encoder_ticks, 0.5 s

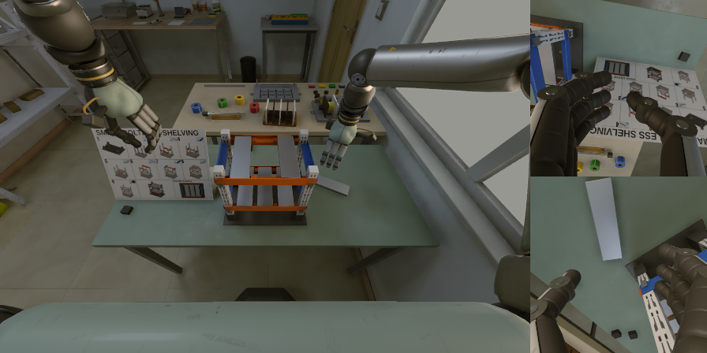R joints 116 30 -129 84 -68 25 -8, 606 -255 942, -2 0 -100, -86 51 1, 86, tips 0 -53 145, 23 51 147, 0 51 147, -23 50 147. L joints 152 43 -136 110 -79 39 57, 474 302 1120, 0 0 -100, -6 100 0, 17, tips 0 18 145, 23 -17 146, 0 -16 146, -23 -16 147. Torso joints 698. Base. Head 0 52. Camera 131 0 1418, 62 0 -79, 0 -100 0
3370,2387,578,3003,1278,2338,1956,86,0,-53,145,23,51,147,0,51,147,-23,50,147,3773,2539,502,3302,1153,2488,2695,17,0,18,145,23,-17,146,0,-16,146,-23,-16,147,698,0,0,2048,2047,2636

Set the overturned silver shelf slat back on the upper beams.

3169,2411,637,2879,1321,2220,1818,86,0,-53,145,23,52,147,0,51,147,-23,51,147,3773,2541,502,3304,1153,2487,2696,16,0,18,145,23,-16,146,0,-16,146,-23,-16,147,699,0,0,2048,2047,2636
